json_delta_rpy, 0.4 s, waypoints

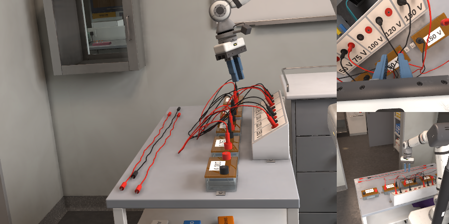R 470 92 228, -22 5 -98, 51 86 -7, 21. Camera 351 1624 516, 22 -94 -25, -97 -21 -9

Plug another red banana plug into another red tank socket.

{"arm": {"position": {"x": 83.8, "y": 124.1, "z": -8.4}, "rotation": {"roll": 7.9, "pitch": 10.0, "yaw": -16.8}}}
